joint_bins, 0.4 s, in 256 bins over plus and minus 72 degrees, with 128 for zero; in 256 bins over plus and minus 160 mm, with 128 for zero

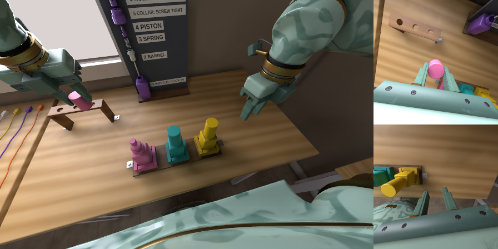R joints 112 67 -84 138 -115 121 17, 336 -253 172, -1 0 -100, 25 -97 0, 33. L joints 109 47 -79 116 134 -123 -65, 474 202 208, 21 1 -98, 7 -100 0, 34. Torso joints 280. Base. Camera 159 -18 444, 55 -14 -82, -25 -97 0

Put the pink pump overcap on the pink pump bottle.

128 128 128 128 128 128 128 78 141 114 123 154 136 138 160 0 128 128 128 128
